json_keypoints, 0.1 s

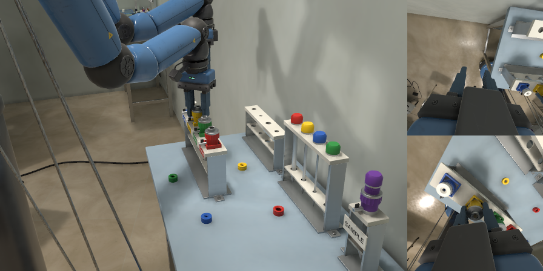R 412 127 168, 1 1 -100, 78 -63 0, 36. L 505 411 225, 0 -1 -100, -7 -100 1, 40. Base. Camera 191 -887 584, 20 88 -43, 97 -24 -4
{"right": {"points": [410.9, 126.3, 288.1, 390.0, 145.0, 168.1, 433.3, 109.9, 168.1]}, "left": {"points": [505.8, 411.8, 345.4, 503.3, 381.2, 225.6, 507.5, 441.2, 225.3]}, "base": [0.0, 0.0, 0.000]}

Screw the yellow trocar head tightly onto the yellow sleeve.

{"right": {"points": [411.6, 127.6, 287.8, 402.7, 150.9, 167.8, 421.0, 104.4, 167.8]}, "left": {"points": [505.9, 411.6, 345.5, 503.4, 381.0, 225.7, 507.6, 441.0, 225.3]}, "base": [0.1, 0.2, 0.000]}
